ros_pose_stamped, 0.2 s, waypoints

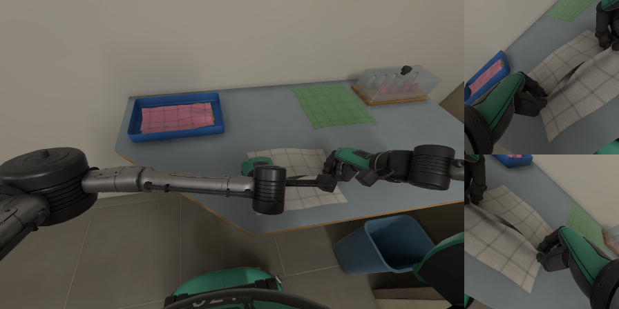R 354 -335 16, -1 8 -100, 99 13 0, 0, tips 15 44 122, 21 55 125, 4 55 124, -13 51 122, -27 52 109. L 353 -139 18, -1 -8 -100, -99 14 -1, 0, tips 15 -44 122, 21 -57 126, 4 -54 125, -12 -51 121, -28 -53 109. Base. Head -9 46. Camera 131 -12 471, 60 -10 -80, -15 -99 2
right_pose: {position: {x: 0.3537, y: -0.3351, z: 0.0164}, orientation: {x: -0.658, y: -0.752, z: -0.027, w: 0.028}}
right_gripper: {position: 0.0000}
right_thumb: {thumb_x: 0.0151, thumb_y: 0.0436, thumb_z: 0.1216}
right_index: {index_x: 0.0211, index_y: 0.0553, index_z: 0.1252}
right_middle: {middle_x: 0.0045, middle_y: 0.0546, middle_z: 0.1239}
right_ring: {ring_x: -0.0125, ring_y: 0.0509, ring_z: 0.1217}
right_little: {little_x: -0.0272, little_y: 0.0524, little_z: 0.1093}
left_pose: {position: {x: 0.3531, y: -0.1390, z: 0.0181}, orientation: {x: 0.654, y: -0.755, z: 0.030, w: 0.030}}
left_gripper: {position: 0.0000}
left_thumb: {thumb_x: 0.0150, thumb_y: -0.0438, thumb_z: 0.1221}
left_index: {index_x: 0.0209, index_y: -0.0569, index_z: 0.1257}
left_middle: {middle_x: 0.0038, middle_y: -0.0543, middle_z: 0.1246}
left_ring: {ring_x: -0.0124, ring_y: -0.0507, ring_z: 0.1215}
left_little: {little_x: -0.0278, little_y: -0.0526, little_z: 0.1093}
base: {forward: 0.0000, left: 0.0000, turn_left: 0.000}
head: {pan: -0.150, tilt: 0.801}

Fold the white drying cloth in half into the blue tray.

right_pose: {position: {x: 0.3534, y: -0.3351, z: 0.0160}, orientation: {x: -0.658, y: -0.752, z: -0.027, w: 0.029}}
right_thumb: {thumb_x: 0.0180, thumb_y: 0.0606, thumb_z: 0.1135}
right_index: {index_x: 0.0199, index_y: 0.0415, index_z: 0.1192}
right_middle: {middle_x: 0.0047, middle_y: 0.0509, middle_z: 0.1223}
right_ring: {ring_x: -0.0125, ring_y: 0.0516, ring_z: 0.1217}
right_little: {little_x: -0.0271, little_y: 0.0523, little_z: 0.1093}
left_pose: {position: {x: 0.3527, y: -0.1390, z: 0.0183}, orientation: {x: 0.654, y: -0.755, z: 0.030, w: 0.030}}
left_thumb: {thumb_x: 0.0175, thumb_y: -0.0613, thumb_z: 0.1142}
left_index: {index_x: 0.0199, index_y: -0.0429, index_z: 0.1203}
left_middle: {middle_x: 0.0042, middle_y: -0.0486, middle_z: 0.1223}
left_ring: {ring_x: -0.0124, ring_y: -0.0506, ring_z: 0.1215}
left_little: {little_x: -0.0277, little_y: -0.0525, little_z: 0.1094}
head: {pan: -0.153, tilt: 0.801}
